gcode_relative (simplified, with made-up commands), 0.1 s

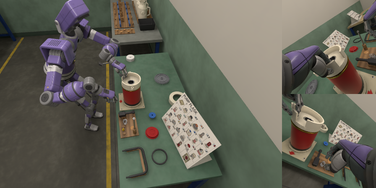R 450 -371 231, 1 0 -100, 98 17 1, 18, tips 15 31 124, 24 63 126, 6 63 125, -10 41 66. L 497 -133 258, 31 -12 -94, -88 33 -33, 4, tips 15 -35 124, 24 -53 126, 6 -55 125, -10 -43 56. Base. Camera 746 -1066 1122, -8 66 -75, 99 12 0

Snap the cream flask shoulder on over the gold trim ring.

T2 G91 G1 X0.1 Y0.0 Z-2.3 A0.0 B0.0 C0.0 S0.0
